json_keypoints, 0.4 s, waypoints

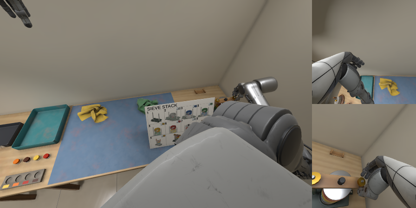R 118 -817 188, 0 0 -100, 50 -87 0, 36, tips 14 25 134, 25 76 136, 6 77 135, -12 77 131. L 692 -61 670, 0 0 -100, -100 0 0, 104, tips 9 10 133, 25 -112 135, 6 -113 135, -11 -113 131. Base. Head -43 52. Camera 108 -55 782, 45 -43 -79, -69 -73 0
{"right": {"points": [118.9, -817.0, 307.9, 104.6, -792.8, 188.0, 132.3, -841.0, 187.8], "thumb": [14.3, 24.6, 134.2], "index": [24.9, 76.3, 135.7], "middle": [6.4, 76.7, 135.0], "ring": [-11.8, 76.9, 131.0]}, "left": {"points": [692.1, -61.0, 789.8, 630.0, -60.8, 670.0, 753.7, -60.7, 669.7], "thumb": [8.8, 9.9, 133.1], "index": [24.9, -112.4, 134.9], "middle": [6.5, -112.6, 135.3], "ring": [-11.3, -113.2, 131.3]}, "base": [0.0, 0.0, 0.000], "head": [-0.758, 0.900]}

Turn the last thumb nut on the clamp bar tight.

{"right": {"points": [118.8, -817.5, 303.6, 105.8, -795.7, 183.6, 130.5, -839.2, 183.5], "thumb": [15.3, 28.6, 134.2], "index": [24.9, 71.2, 135.7], "middle": [6.5, 73.7, 135.0], "ring": [-11.8, 73.9, 131.0]}, "left": {"points": [691.7, -61.5, 789.9, 629.7, -61.4, 670.0, 753.4, -61.3, 669.8]}}
